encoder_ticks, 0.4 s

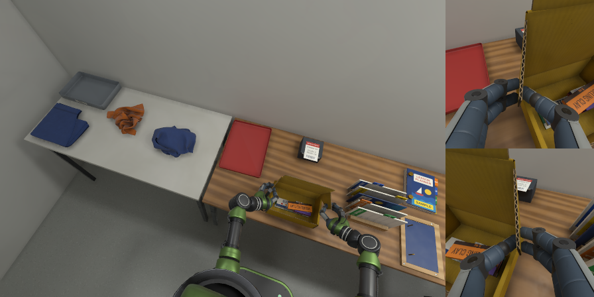R joints 6 -4 82 65 -66 14, 575 -129 152, 82 27 -50, 37 -92 12, 0, tips 0 -8 144, 12 7 145, -12 7 145. L joints 7 -4 82 65 -67 13, 574 140 152, 83 -26 -50, -36 -92 -12, 0, tips 0 8 144, 12 -7 146, -12 -7 145. Torso joints 795. Base. Camera 142 231 1228, 46 17 -87, 33 -94 -1
2111,2002,2983,2787,1293,2204,0,0,-8,144,12,7,145,-12,7,145,2130,2001,2984,2787,1281,2196,0,0,8,144,12,-7,146,-12,-7,145,795,0,0,2048

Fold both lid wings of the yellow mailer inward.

1958,1944,2965,2992,1641,2161,0,0,7,136,12,-8,138,-12,-3,141,1982,1941,2968,2987,1620,2156,0,0,-8,135,12,8,139,-12,3,141,795,0,0,2048
